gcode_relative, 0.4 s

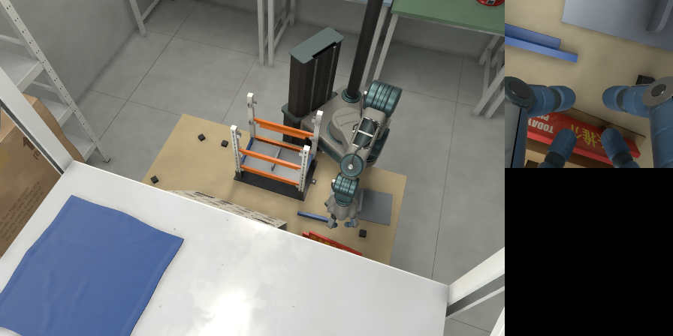R 327 -301 130, 4 7 -100, 100 9 5, 42, tips 0 -31 157, 31 0 157, 0 31 158, -31 0 157. Base. Camera 628 -901 1481, -43 31 -85, 63 78 -4

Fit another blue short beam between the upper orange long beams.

G91 G1 X-62.6 Y-33.8 Z-25.5 A0.5 B-0.6 C-12.9 S42.4
